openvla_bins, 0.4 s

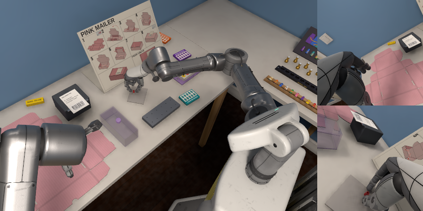R -119 -75 1267, -7 62 78, -99 -10 -1, 5, tips 16 35 134, 17 66 135, 7 48 81, -11 44 71. L -270 136 688, -7 62 78, 82 48 -30, 104, tips 9 10 133, 25 -112 135, 6 -113 135, -11 -113 131. Camera 977, 7 -62 -78

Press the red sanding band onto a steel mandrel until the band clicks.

128 128 128 128 128 128 0 129 132 128 129 122 128 128 128 128 128 128 128 128 128 128 128 128 128 255 128 128 128 128 128 128 128 128 128 128 128 128
